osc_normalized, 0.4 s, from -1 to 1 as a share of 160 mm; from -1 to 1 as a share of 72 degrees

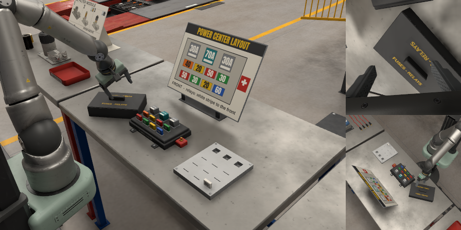R 483 122 130, 43 8 -90, -87 29 -40, 92. Base. Camera -341 -796 767, 66 52 -54, 59 -80 -5

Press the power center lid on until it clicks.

[0.057, 0.226, -0.046, 0.265, 0.080, -0.438, -0.67, 0.000, 0.000, 0.000]
